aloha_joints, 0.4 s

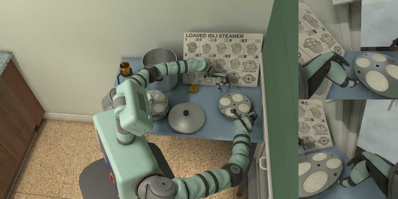R joints 76 20 -72 56 58 -34 92, 661 66 56, 5 61 -79, 100 -6 2, 28, tips 13 11 105, 13 67 105, 5 37 62. L joints 59 49 -50 50 125 -47 9, 671 271 56, -1 -62 -79, -100 4 -2, 28, tips 13 -12 104, 13 -68 105, 6 -37 62. Torso joints 249. Base. Camera -17 -639 1412, 16 60 -78, 91 -40 -12
[1.033, 0.858, -0.875, 0.874, 2.190, -0.816, 0.153, 0.35, 0.013, -0.012, 0.104, 0.013, -0.068, 0.105, 0.006, -0.037, 0.062, 1.325, 0.352, -1.263, 0.980, 1.009, -0.602, 1.613, 0.35, 0.013, 0.011, 0.105, 0.013, 0.067, 0.105, 0.005, 0.037, 0.062, 0.249, 0.000, 0.000, 0.000]

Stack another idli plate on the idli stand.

[1.029, 0.846, -0.874, 0.864, 2.180, -0.802, 0.144, 0.35, 0.013, -0.011, 0.104, 0.013, -0.068, 0.105, 0.006, -0.037, 0.062, 1.320, 0.331, -1.266, 0.948, 1.005, -0.584, 1.600, 0.34, 0.013, 0.011, 0.105, 0.013, 0.068, 0.105, 0.005, 0.037, 0.063, 0.249, 0.000, 0.000, 0.000]
